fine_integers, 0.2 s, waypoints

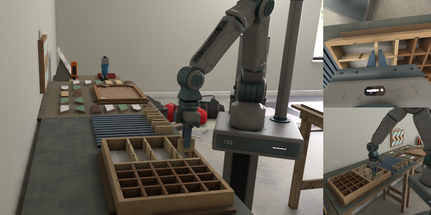R 426 -203 77, 0 0 -100, 89 45 0, 8. Base. Camera 1538 -55 502, -94 -20 -26, -22 97 5
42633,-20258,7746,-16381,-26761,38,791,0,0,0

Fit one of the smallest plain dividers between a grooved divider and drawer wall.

42598,-20310,5748,-16312,-26899,71,4,-1,-3,3
